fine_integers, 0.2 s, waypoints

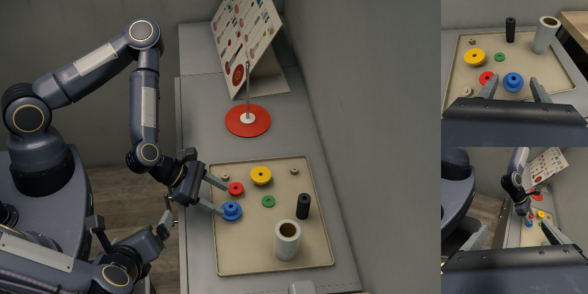R 347 -193 271, 16 81 -57, 89 13 43, 110. L 511 1 70, 77 -22 -60, -28 -96 0, 64. Base. Camera 478 -696 1074, 4 65 -76, 99 -11 -4
34686,-19280,27136,-14172,-20514,-12017,11000,51088,64,7036,26752,-3832,13394,6430,0,0,0

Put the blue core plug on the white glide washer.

34698,-19306,27132,-14170,-20530,-12026,11000,52447,-273,4856,26751,-3844,13396,6430,5,-1,-1
